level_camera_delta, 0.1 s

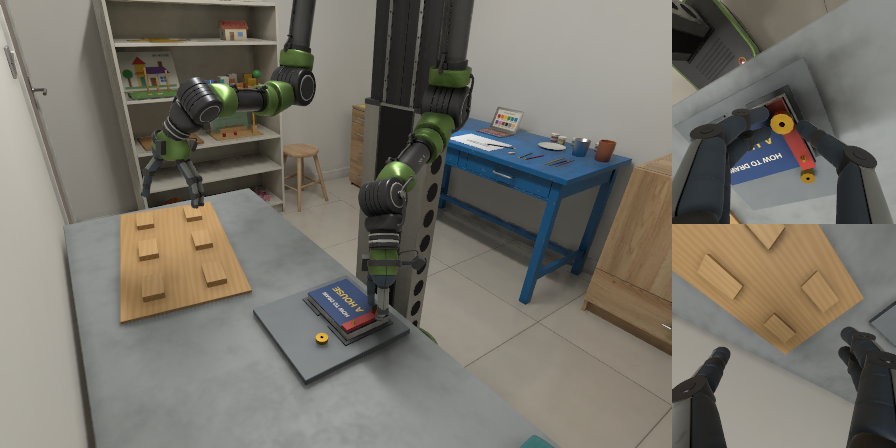R -378 388 875, -9 98 -17, 97 5 -26, 122, tips 0 -70 146, 12 69 147, -12 69 147. L 102 546 679, 0 100 8, 3 8 -100, 28, tips 0 22 144, 12 -25 146, -12 -21 145. Base. Camera 611, 1 46 89, 100 -2 0

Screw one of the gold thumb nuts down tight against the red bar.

R500500500500500500499t500501500i500499500m500500500 L491486496491481499510t500504501i500497500m500492501 B500500500
